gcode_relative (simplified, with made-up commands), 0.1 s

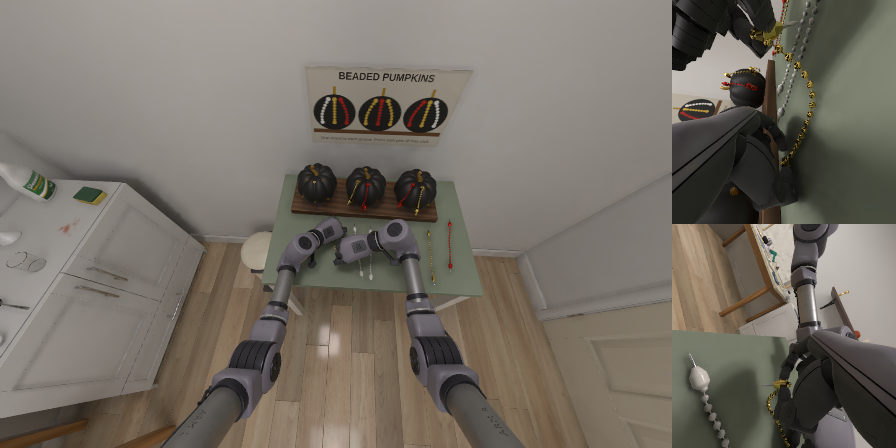R 521 -17 868, 30 41 -86, -47 85 23, 1, tips 14 34 108, 22 56 109, 5 45 63, -12 43 56, -28 40 51. L 651 17 825, 68 6 -73, -24 96 -15, 11, tips 16 -28 108, 23 -65 110, 5 -43 74, -11 -40 66, -27 -37 60. Base. Head 0 60. Camera 227 0 1592, 50 0 -87, 0 -100 0

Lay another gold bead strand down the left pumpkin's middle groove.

T1 G91 G1 X0.0 Y0.0 Z0.0 A0.0 B0.0 C0.0 S0.0
T2 G91 G1 X0.5 Y-0.1 Z-1.8 A0.0 B0.0 C0.0 S11.4
